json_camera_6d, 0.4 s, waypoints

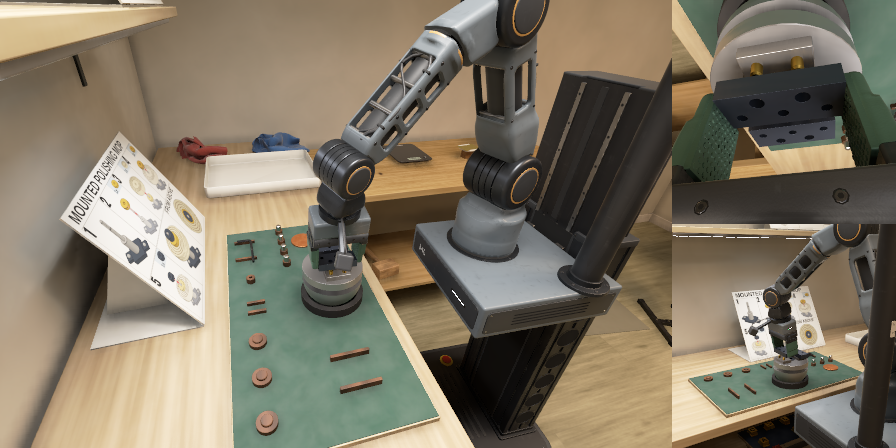R -1 56 652, -6 73 68, -97 12 -22, 72. Base. Camera 526, 2 -85 -52
{"arm": {"position": [-0.001, 0.056, 0.652], "rotation": [0.246, 0.671, -0.699, -0.967, 0.122, -0.223], "gripper": 0.072}, "base": [0.000, 0.000, 0.000]}

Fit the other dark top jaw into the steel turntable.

{"arm": {"position": [0.000, 0.062, 0.655], "rotation": [0.237, 0.679, -0.695, -0.969, 0.118, -0.216], "gripper": 0.062}, "base": [0.000, 0.000, 0.000]}
